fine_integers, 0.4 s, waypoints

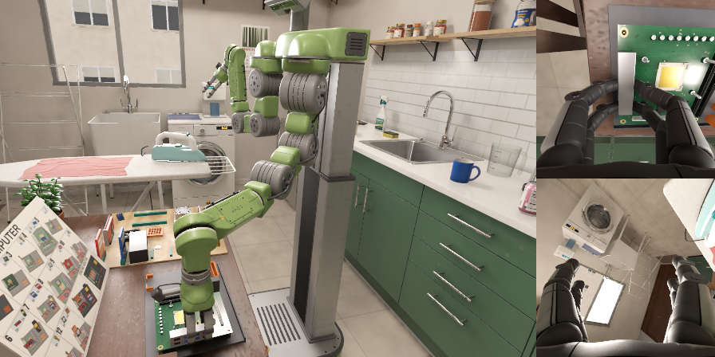R 222 -631 1255, 24 -75 -62, 74 56 -39, 126, tips 18 -74 147, 18 74 147, -18 74 147, -18 -74 147. L 430 511 804, 1 -5 -100, 6 -100 5, 14, tips 18 15 145, 18 -15 145, -18 -15 145, -18 15 146. Base. Camera 461 1096 1381, -28 -90 -34, -96 28 4
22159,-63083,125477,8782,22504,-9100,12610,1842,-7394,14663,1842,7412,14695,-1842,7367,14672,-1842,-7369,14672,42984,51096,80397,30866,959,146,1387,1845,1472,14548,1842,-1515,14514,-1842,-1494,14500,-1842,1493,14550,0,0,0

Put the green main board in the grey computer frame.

22131,-63109,125468,8788,22510,-9088,12610,1842,-7381,14669,1842,7404,14701,-1843,7362,14675,-1842,-7362,14675,42937,51089,79785,30821,958,161,924,1845,1572,14548,1842,-1518,14515,-1842,-1498,14501,-1842,1503,14553,7,6,3
